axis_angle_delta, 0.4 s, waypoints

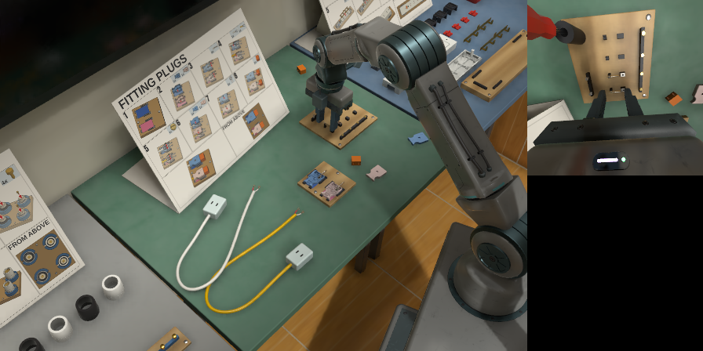R 537 -298 796, 0 1 -100, -95 31 0, 34. Base. Camera 147 788 1932, 30 -57 -76, -90 -44 -2

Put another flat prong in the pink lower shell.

position: 0.0 0.0 -0.1; gripper: 0.0
